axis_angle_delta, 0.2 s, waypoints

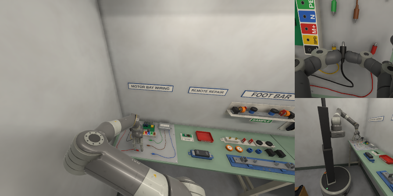R 525 144 927, 8 -15 -99, -95 27 -12, 5, tips 0 -16 158, 30 94 177, 0 12 160, -30 95 176. Base. Camera 26 146 1742, 80 -10 -60, -12 -99 0

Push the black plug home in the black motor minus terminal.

position: 2.5 -0.3 1.0; rotation: 0.89 -0.36 -0.27 24.1; gripper: 0.0; thumb: 0.0 1.8 -1.3; index: 0.0 0.0 0.0; middle: 0.0 -2.7 -2.0; ring: 0.0 0.0 0.0
base: 0.0 0.0 0.0
